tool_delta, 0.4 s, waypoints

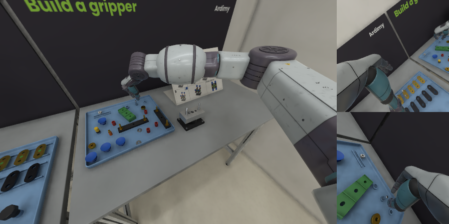R -201 381 569, 9 97 21, -79 -6 62, 8, tips 22 38 154, 23 79 155, 9 55 93. L -619 93 114, 0 100 0, 26 0 -97, 119, tips 21 14 152, 30 -130 154, 6 -130 154. Base. Head -15 42. Camera 450, 0 67 75, 100 0 0

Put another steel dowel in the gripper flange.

R509498526500500500501t500499500i500499500m500500500 L500500500500500500500 B500500500 E501500
